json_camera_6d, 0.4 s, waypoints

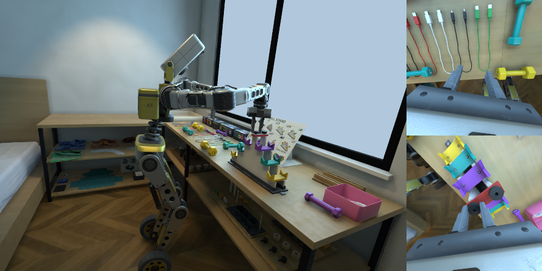R 273 -24 1039, -7 96 25, 100 8 -1, 26. L 74 -144 1589, -7 96 25, 12 26 -96, 52. Base. Camera 471, 8 -96 -25
{"right": {"position": [0.273, -0.024, 1.039], "rotation": [0.025, -0.254, 0.967, 0.997, 0.077, -0.006], "gripper": 0.026}, "left": {"position": [0.074, -0.144, 1.589], "rotation": [0.990, 0.041, 0.137, 0.122, 0.260, -0.958], "gripper": 0.052}, "base": [0.000, 0.000, 0.000]}

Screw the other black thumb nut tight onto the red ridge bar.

{"right": {"position": [0.273, -0.024, 1.037], "rotation": [0.783, -0.097, 0.614, 0.616, 0.246, -0.748], "gripper": 0.000}, "left": {"position": [0.074, -0.144, 1.589], "rotation": [0.990, 0.041, 0.137, 0.122, 0.261, -0.958], "gripper": 0.052}, "base": [0.000, 0.000, 0.000]}
